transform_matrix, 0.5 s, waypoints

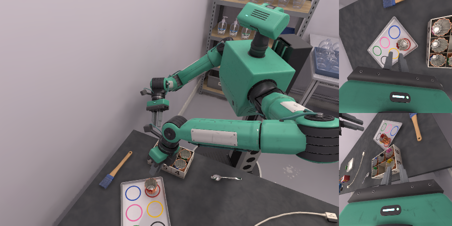R 550 127 967, 17 81 -56, 71 -50 -50, 22. L 590 409 1024, 35 10 -93, -75 -57 -34, 17. Camera 623 823 1708, -14 -71 -69, -99 17 2
right matrix: 0.685 0.708 0.173 0.550 0.309 -0.497 0.811 0.127 0.660 -0.502 -0.559 0.967; gripper: 0.022
left matrix: 0.564 -0.747 0.352 0.590 -0.815 -0.571 0.096 0.409 0.129 -0.341 -0.931 1.024; gripper: 0.017

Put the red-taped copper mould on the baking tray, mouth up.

done
